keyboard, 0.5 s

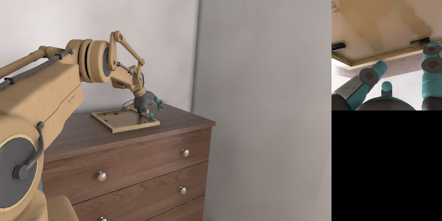R -58 297 1079, 40 85 36, 4 -40 91, 69, tips 0 -10 120, 68 39 121, -40 23 120. Camera 340, 1 25 97, 100 -5 0

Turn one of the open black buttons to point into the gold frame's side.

> f2 thumb 0 1 -1
